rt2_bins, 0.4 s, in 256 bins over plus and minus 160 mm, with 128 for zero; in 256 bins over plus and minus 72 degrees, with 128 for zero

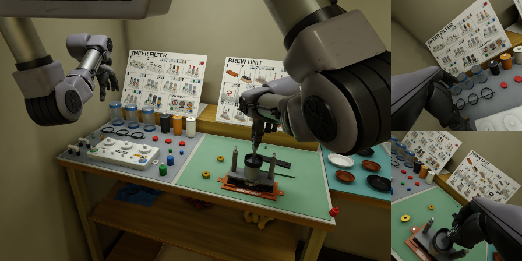R 234 -337 180, 2 7 -100, 100 -2 2, 10, tips 15 35 124, 22 61 125, 5 59 125, -12 42 56, -28 39 51. L 436 224 236, 0 0 -100, -100 0 0, 96, tips 15 12 123, 26 -105 124, 5 -106 125, -16 -106 122, -40 -102 103. Base. Camera -452 -234 569, 88 11 -47, 13 -99 1

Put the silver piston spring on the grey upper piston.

0 128 128 107 128 128 128 255 128 128 128 128 128 128 128 128 128 128 128 128 128 128 128 128 128 128 128 128 128 0 128 128 128 128 128 128 128 128 128 128 128 128 128 128 128 128 128 128
